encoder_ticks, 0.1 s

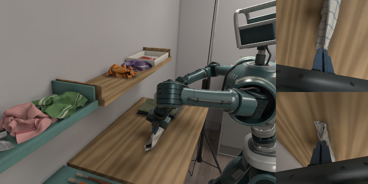R joints 75 52 -90 114 68 -62 -26, 462 -150 916, 29 26 -92, -95 0 -30, 2. L joints 102 36 -123 113 -107 45 -8, 460 91 917, 29 -26 -92, -95 1 -30, 2. Torso joints 424. Base. Camera 116 1093 1509, 38 -86 -33, -91 -40 1
2904,2638,1028,3348,2821,1339,1747,2,3214,2456,654,3333,826,2555,1956,2,424,0,0,2048

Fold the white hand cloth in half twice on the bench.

2874,2656,1014,3392,2751,1359,1789,0,3187,2465,644,3378,720,2560,2040,0,424,0,0,2048
